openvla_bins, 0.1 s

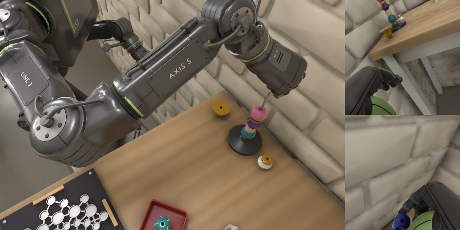R 223 -77 518, 21 22 95, 88 38 -29, 12, tips 15 28 124, 16 66 125, 7 44 66, -10 42 59, -21 40 54. L -84 -120 918, 12 78 61, -82 -27 50, 96, tips 15 12 123, 21 -106 124, 4 -106 125, -13 -107 122, -28 -104 102. Base. Camera 1553, 1 -56 -83

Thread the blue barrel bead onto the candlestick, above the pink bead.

128 129 129 128 128 128 0 128 128 128 128 128 128 128 128 128 128 128 129 128 128 128 128 128 128 128 128 128 255 128 128 128 128 128 128 128 128 128 128 128 128 128 128 128 128 128 128
